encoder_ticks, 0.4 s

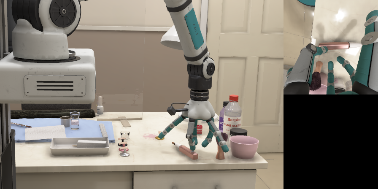R joints -39 59 89 0 32 -13, 501 363 41, 0 0 -100, 61 79 0, 39, tips 0 -27 147, 113 -36 129, 16 22 146, -16 22 146, -113 -36 129. Torso joints 764. Camera 157 -1004 504, 11 97 -21, 99 -11 3
1601,2722,3061,2049,2409,1902,39,0,-27,147,113,-36,129,16,22,146,-16,22,146,-113,-36,129,764

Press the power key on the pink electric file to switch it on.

1601,2697,3074,2049,2420,1901,38,0,-26,147,112,-36,130,16,22,146,-16,22,146,-112,-36,130,764
